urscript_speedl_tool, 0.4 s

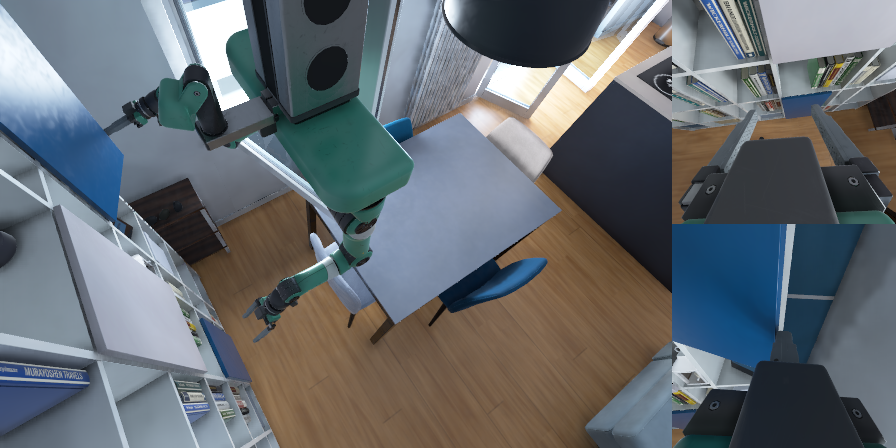R -741 916 805, -86 31 -41, -43 -1 90, 0. L -241 1199 211, -57 75 -32, -49 0 87, 80. Base. Camera 2310, 4 89 45, 100 -4 0

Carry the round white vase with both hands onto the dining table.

speedl(in_tool([-0.005, 0.026, 0.009, 0.05, 0.00, 0.00]), a=5) # right
rq_move(255) # right
speedl(in_tool([0.000, 0.000, 0.000, 0.00, 0.00, 0.00]), a=5) # left
rq_move(0) # left
set_base([0.000, 0.001, 0.002])
